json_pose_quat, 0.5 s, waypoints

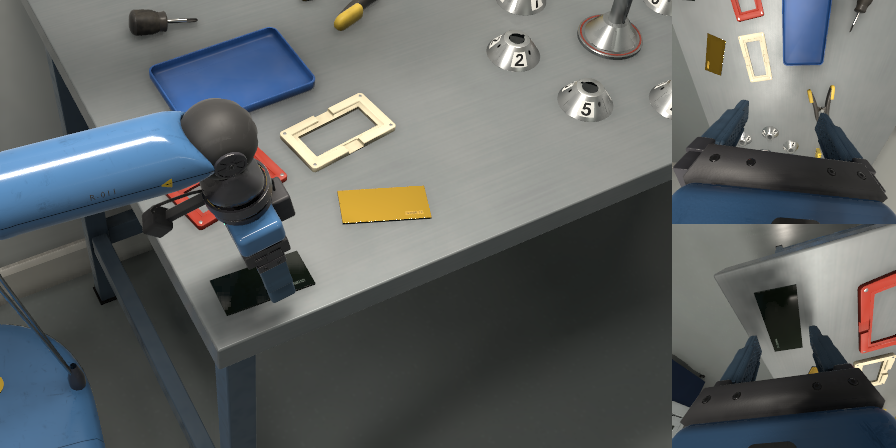R 461 -184 37, 22 2 -97, -12 99 0, 68. L 654 108 271, 0 0 -100, 0 100 0, 94. Camera 258 -847 962, 25 58 -78, 94 -33 6
{"right": {"position": [0.461, -0.184, 0.037], "rotation": [0.113, -0.059, 0.992, 0.004], "gripper": 0.068}, "left": {"position": [0.654, 0.108, 0.271], "rotation": [0.000, 0.001, 1.000, 0.000], "gripper": 0.094}}

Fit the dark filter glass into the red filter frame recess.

{"right": {"position": [0.461, -0.184, 0.015]}}
